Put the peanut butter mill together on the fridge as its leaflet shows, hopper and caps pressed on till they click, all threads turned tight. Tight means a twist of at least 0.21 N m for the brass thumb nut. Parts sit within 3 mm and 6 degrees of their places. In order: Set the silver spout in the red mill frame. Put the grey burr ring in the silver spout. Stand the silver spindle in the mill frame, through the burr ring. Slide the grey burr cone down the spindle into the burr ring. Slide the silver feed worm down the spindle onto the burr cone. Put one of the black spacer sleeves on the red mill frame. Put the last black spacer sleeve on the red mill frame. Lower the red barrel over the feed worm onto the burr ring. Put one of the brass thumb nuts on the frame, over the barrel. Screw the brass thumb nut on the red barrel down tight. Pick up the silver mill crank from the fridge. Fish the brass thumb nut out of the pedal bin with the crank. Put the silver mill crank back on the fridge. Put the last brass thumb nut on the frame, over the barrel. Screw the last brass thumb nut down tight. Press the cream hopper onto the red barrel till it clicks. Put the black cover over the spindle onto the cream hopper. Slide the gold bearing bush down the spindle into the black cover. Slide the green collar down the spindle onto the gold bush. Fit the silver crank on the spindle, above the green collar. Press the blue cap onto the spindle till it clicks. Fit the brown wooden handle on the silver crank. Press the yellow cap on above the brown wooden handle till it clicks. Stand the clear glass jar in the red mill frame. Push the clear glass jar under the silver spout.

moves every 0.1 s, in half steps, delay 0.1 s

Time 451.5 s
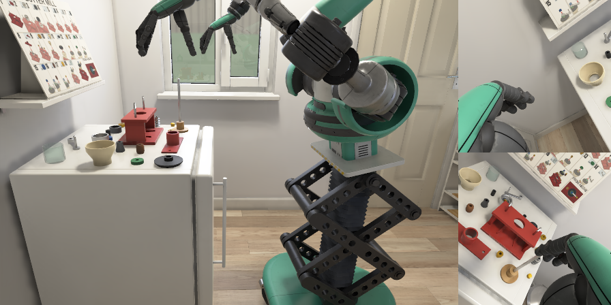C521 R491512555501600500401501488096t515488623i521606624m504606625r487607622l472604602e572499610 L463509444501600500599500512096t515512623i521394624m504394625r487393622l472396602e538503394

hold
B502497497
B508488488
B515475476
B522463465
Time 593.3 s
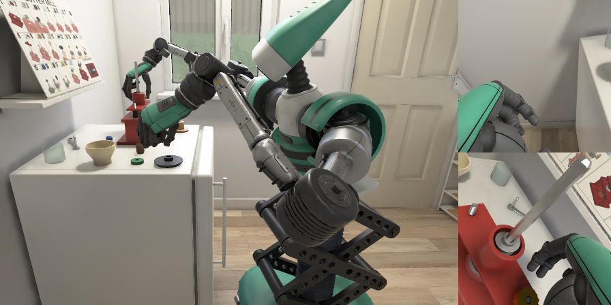C521 R412557554500600500416500446052t511509624i523576626m506576626r490540566l478539559e508535587 L458559419483591538593501538018t515477624i515430626m507457574r490460566l478461560e533561352

R489500473t508505501
R479500481t506508500
R473500488t503511500
R472500500t499513499
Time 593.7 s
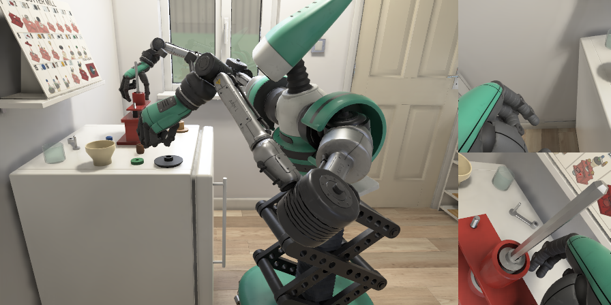C521 R408557549501600500416501446050t523511625i523576626m506576626r490540566l478539559e505532585 L458559418483591539593501538018t515477624i515430626m507457574r490460566l478461560e534561352

R474500513t496513499
R481500525t494510499
R489502532t492504500
R500502533t490499500
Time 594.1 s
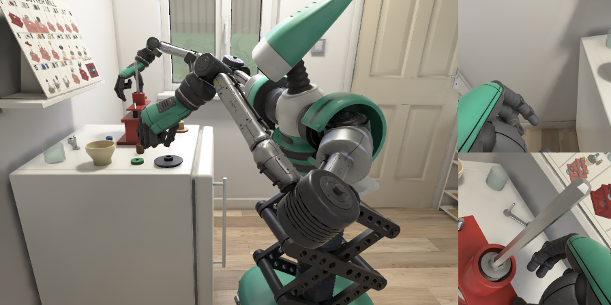C521 R404557553501600500416500446034t521528623i523576626m506576626r490540566l478539559e503530583 L458559418483591539593501538018t515477624i515430626m507457574r490460566l478461560e534561352

R514504530t489495501
R523504523t491490501
R530504515t495486502
R531502501t500484502
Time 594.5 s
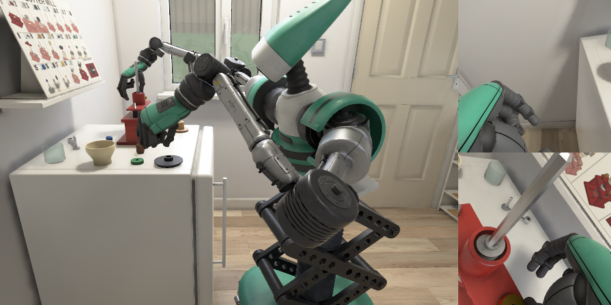C521 R408557557500600500416500446035t508526623i523576626m506576626r490540566l478539559e505533585 L458559419483591539593501538018t515477624i515430626m507457574r490460566l478461560e533561352

R530500489t503486501
R520498477t506490501
R512500473t508495501
R499500473t508500500
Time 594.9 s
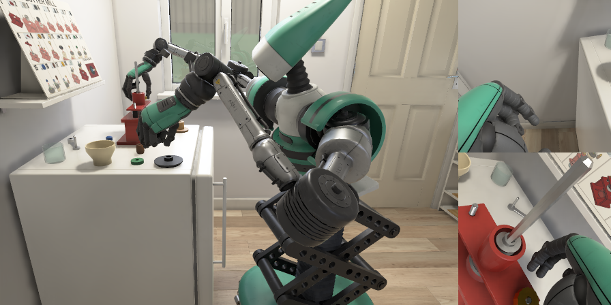C521 R412557553501600500416500446052t511509624i523576626m506576626r490540566l478539559e508535587 L458559419483591539593501538018t515477624i515430626m507457574r490460566l478461560e533561352

R487500474t506504500
R478498482t504507500
R474500490t501510500
R471500502t499512500
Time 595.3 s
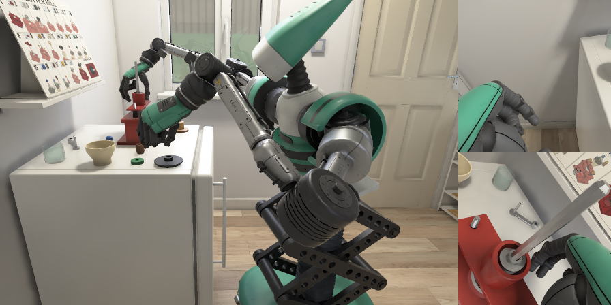C521 R409557549501600500416501446053t521508625i523576626m506576626r490540566l478539559e505532585 L458559418483591538593501538018t515477624i515430626m507457574r490460566l478461560e534561352

R473500514t495513499
R480500526t492511499
R490502533t490506499
R502504534t489500500
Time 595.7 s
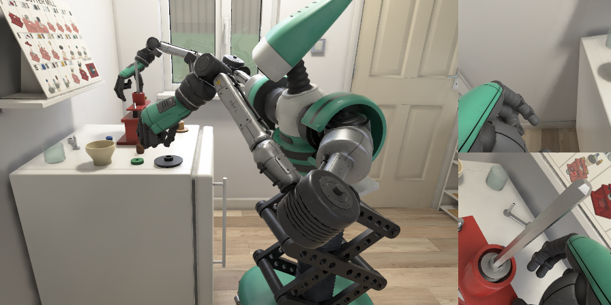C521 R405557552501600500415501447035t520526623i523576626m506576626r490540566l478539559e503530583 L458559418483591539593501538018t515477624i515430626m507457574r490460566l478461560e534561352

R514504530t491495501
R523504523t493491501
R528502513t497488502
R531502501t501487502
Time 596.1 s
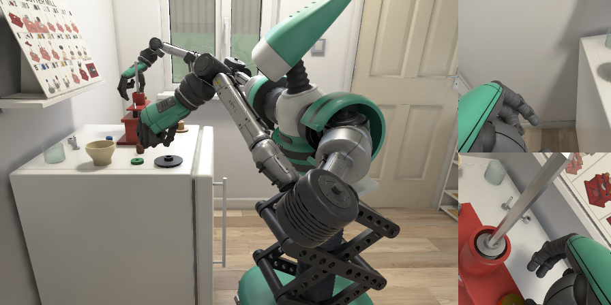C521 R408557557500600500416500446036t508525623i523576626m506576626r490540566l478539559e506533585 L458559419483591539593501538018t515477624i515430626m507457574r490460566l478461560e533561352

R528500490t504488502
R518498488t507491501
Rt509495501
Rt508500500
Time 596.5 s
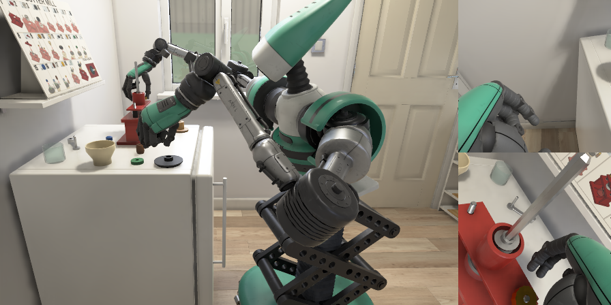C521 R411557555501600500416500446051t513510625i523576626m506576626r490540566l478539559e508535587 L458559418483591539593501538018t515477624i515430626m507457574r490460566l478461560e533561352

Rt505503500
R501500502t504504500
R503500495t503506500
R505500483t502506499
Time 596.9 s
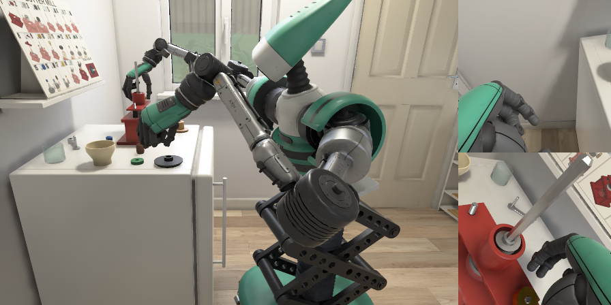C521 R412558555501600500416500446049t517512625i523576626m506576626r490540566l478539559e508535587 L458559419483591538593501538018t515477624i515430626m507457574r490460566l478461560e533561352

R500500474t501507499
R492500471t501508499
R483500475t501509499
R475498484t499511499
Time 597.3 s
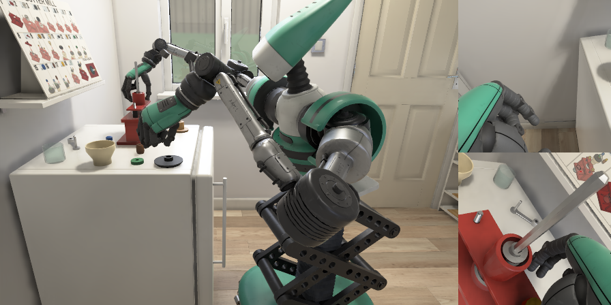C521 R411558550501600500416501446049t519512624i523576626m506576626r490540566l478539559e507533586 L458559418483591538593501538018t515477624i515430626m507457574r490460566l478461560e533561352

R470500498t497511499
R471500508
R478502520t493505500
R487502528t493501500
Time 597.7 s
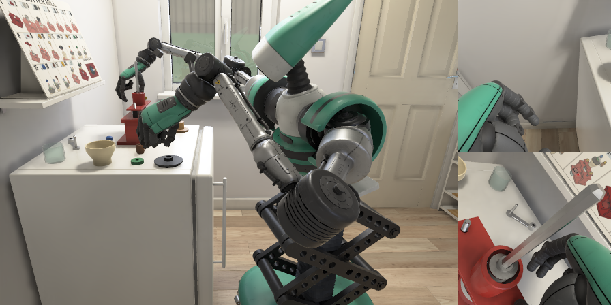C521 R406557550501600500416501446036t520525623i523576626m506576626r490540566l478539559e503530583 L458559418483591539593501538018t515477624i515430626m507457574r490460566l478461560e534561352

R496502531t492497501
R506502531t493493501
R517504525t495490501
R526504517t498488501
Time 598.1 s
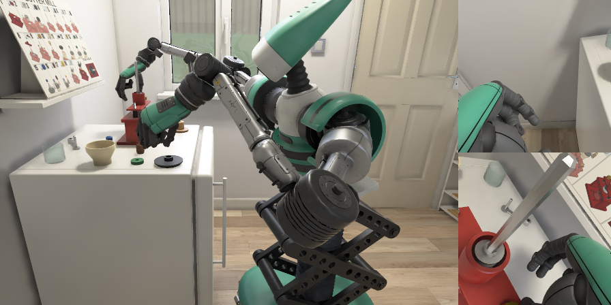C521 R406558556500600500416500446035t510527623i523576626m506576626r490540566l478539559e504531584 L458559418483591539593501538018t515477624i515430626m507457574r490460566l478461560e533561352

R531502506t501486502
R531500494t504487502
R524498481t506491501
R516500475t508495501
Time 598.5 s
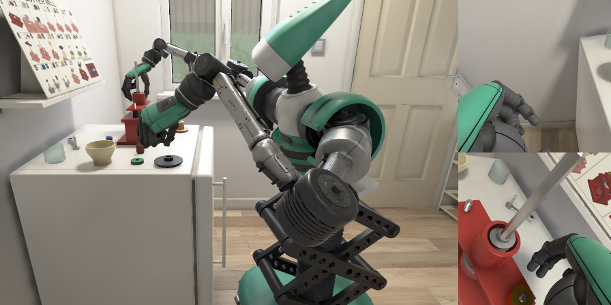C521 R411558555500600500416500446049t510512625i523576626m506576626r490540566l478539559e508535587 L458559419483591538593501538018t515477624i515430626m507457574r490460566l478461560e533561352

R503500472t507500500
R493502472t506503500
R483500478t503506500
R476500486t501508500
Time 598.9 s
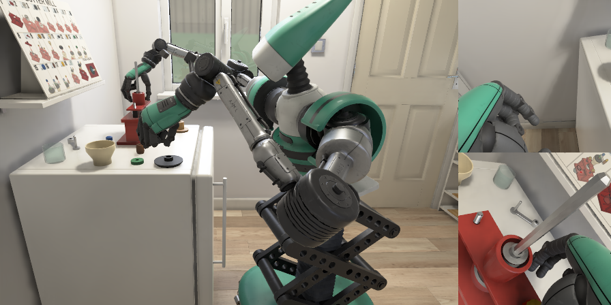C521 R411558550501600500416501446053t519508625i523576626m506576626r490540566l478539559e507533586 L458559418483591538593501538018t515477624i515430626m507457574r490460566l478461560e534561352

R472500497t499510499
R472500510t496511499
R478500520t494510499
R485500530t491506499
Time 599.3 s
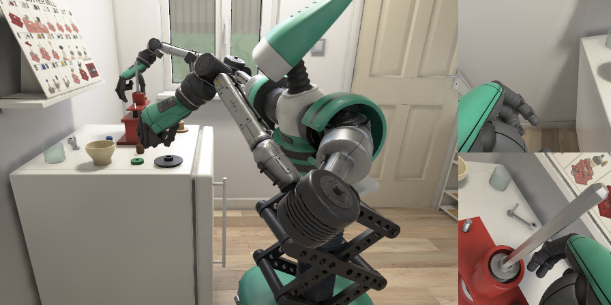C521 R406557550501600500415501447041t523521624i523576626m506576626r490540566l478539559e503530583 L458559418483591539593501538018t515477624i515430626m507457574r490460566l478461560e534561352

R496502534t489501500
R506504533t490496500
R517504528t492492501
R528504519t495489501
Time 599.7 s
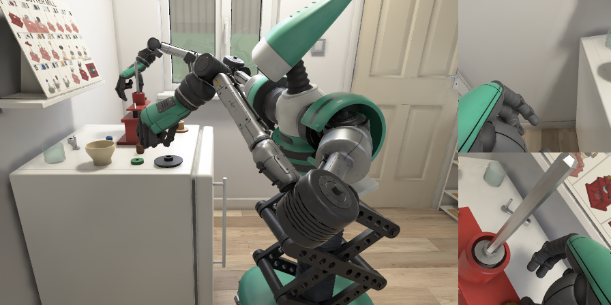C521 R406558555500600500415500447033t512528622i523576626m506576626r490540566l478539559e504531584 L458559418483591539593501538018t515477624i515430626m507457574r490460566l478461560e533561352

R531502516t498487502
R529502520t502485502
R527500514t506488502
R528500496t505498501
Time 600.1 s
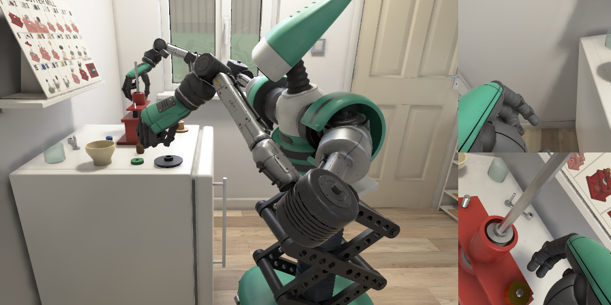C521 R411558559500600500416500446047t511514624i523576626m506576626r490540566l478539559e508536587 L458559419483591539593501538018t515477624i515430626m507457574r490460566l478461560e533561352

R524500486t504503500
R517498492
hold
R504498502
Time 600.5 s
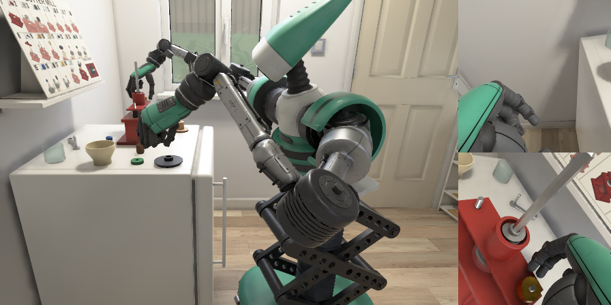C521 R415558557500600500416500446045t514517624i523576626m506576626r490540566l478539559e510539589 L458559418483591539593501538018t515477624i515430626m507457574r490460566l478461560e534561352

Rt501501500
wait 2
R500500497i500499500m500499500
R502500496t500505499i500496499m500496499
Rt500502500i500497500m500497500
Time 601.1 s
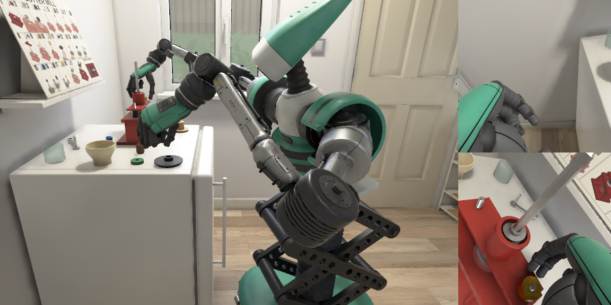C521 R415558557501600500416501446042t515518624i523575626m506575626r490540566l478539559e510539589 L458559418483591539593501538018t515477624i515430626m507457574r490460566l478461560e533561352

Rt500504499m500497499
Rt501509499i500495500m500495499r500500498l501500498
Rt500500501i501500500m500501500r500500501l501500500
Rt500498501r500500501
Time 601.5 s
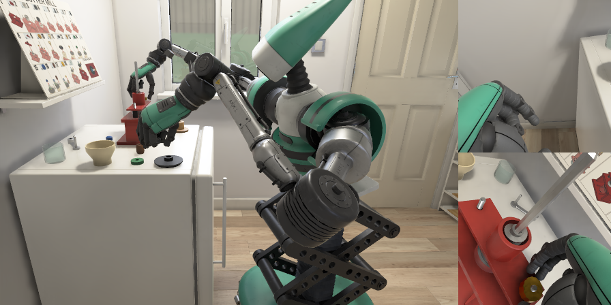C521 R415558557501600500416501446031t516525624i523571625m506570625r490540565l479539558e510539589 L458559418483591539593501538018t515477624i515430626m507457574r490460566l478461560e533561352

Rt499500501i500495500m500497501l500500501
Rt500505500i500494500m500493500
hold
Rt500505500i500494500m500494500
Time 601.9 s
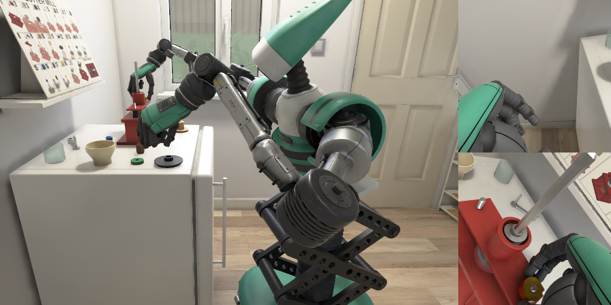C521 R415558557501600500416501446026t515525625i524567626m506567625r490540566l479539559e510539589 L458559418483591539593501538018t515477624i515430626m507457574r490460566l478461560e533561352

Rt500507498i499496499m500497499
Rt502523493i498489497m500490496r500500497l500500498
Rt504537484i497483493m499483491
Rt504538483i498482493m499482491r500500497l501500497
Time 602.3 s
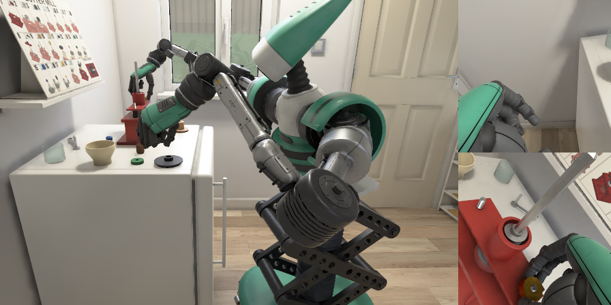C521 R415558557501600500416501446021t516528624i523564625m506565625r490540564l479539558e510539589 L458559418483591539593501538018t515477624i515430626m507457574r490460566l478461560e533561352

R500498500500510500500t502531488i498485495m499484494r500500497l501501497
R500498500500526500500t501527490i499487496m500486495r500500497
R500498500500546500500t501528489i498486495m500486494r500500497l500500498
R500498500500562500500t502526490i498488496m500487494r500500497l500500498
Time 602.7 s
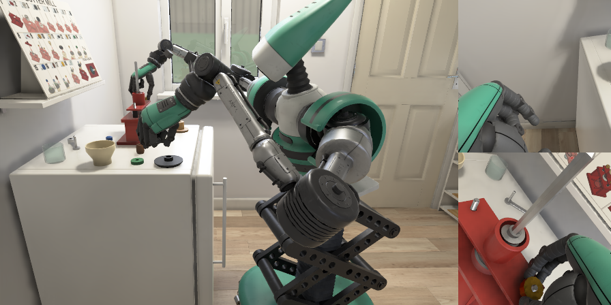C521 R415558557501600500408501461020t514529624i524562625m507565625r490540561l479540555e511540590 L458559418483591539593501538018t515477624i515430626m507457574r490460566l478461560e534561352

R500498500500572500500t503519494i498493498m499490496l500500498
R501498502500576500500t505516495i498494498r500501497l500501498
R501498502500578500500l500501498e492482493
R500498503500578500500t506515496i499494498
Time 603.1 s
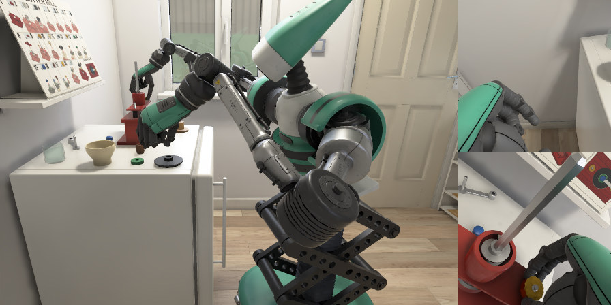C521 R415558556500600500401500511020t513529624i524563625m507566625r491541558l479540552e511539589 L458559418483591539593501538018t515477624i515430626m507457574r490460566l478461560e534561352

R501498502500578500500t506517495i499493498m499488495r499501499l500501499
R501498502499576498500t507521493i498491497m499486494l500501499
R501500502500566497500t507523492i498491497m499485494r499501499
R502500503500548497500t508524492i498491497m499484493r500501499
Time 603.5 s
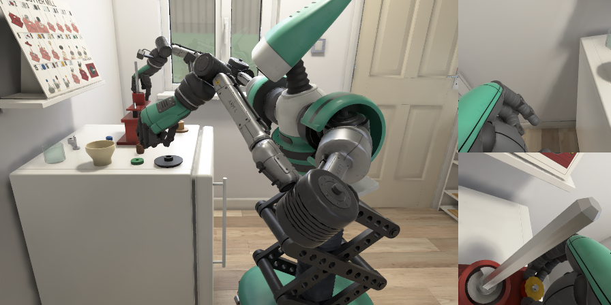C521 R414558556500600500418500557019t512530623i524561625m507567625r490542557l478542551e507530585 L458559418483591539593501538018t515477624i515430626m507457574r490460566l478461560e533561352

R504500502502534499500i498491497m499483493
R505500503500530500500t510524492r500502499
R505500503499524498500
Rt511522492i498492497
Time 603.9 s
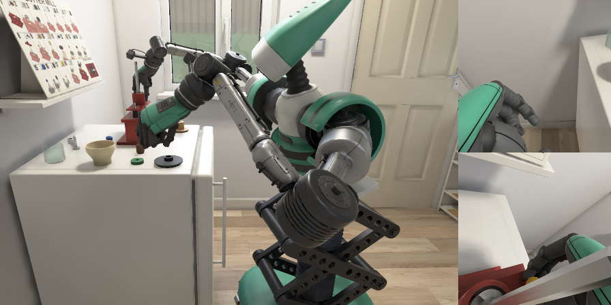C521 R414558556499600500432500573019t511530624i524561624m508567625r490543556l478542551e505525582 L458559418483591539593501538018t515477624i515430626m507457574r490460566l478461560e533561352

hold
Rt512521493i498493498m497484493
hold
Rt510516495i498495498m498488495
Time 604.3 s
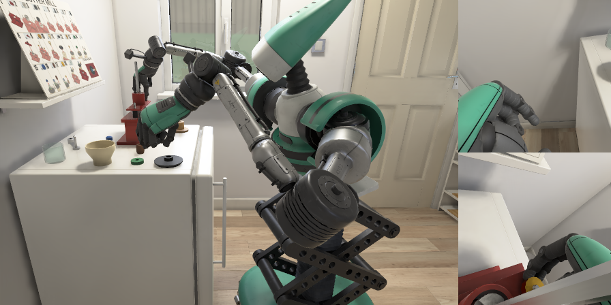C521 R414558556499600500432500573019t512530624i524561625m506567625r490543556l478542551e505525582 L458559418483591539593501538018t515477624i515430626m507457574r490460566l478461560e533561352

Rt503506499i499498499m501495499
Rt499500500i500500499m501500500
Rt499499500i500501500m501501500
Rt499498500i500501500m501501500
Rt500498500i500502500m501502500
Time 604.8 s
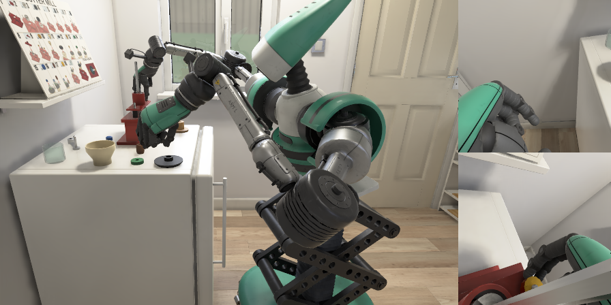C521 R415558557500600500432500574023t511528624i525563625m507569626r490543556l478542551e505525582 L458559418483591539593501538018t515477624i515430626m507457574r490460566l478461560e533561352

Rt500494500i499506500m500505500r500499501l500499501
Rt502493500i499509500m499506499r500499502
Rt503495500i499510500m499503499r500498506l501498505
Rt503497500i499505500r500499504l501499504
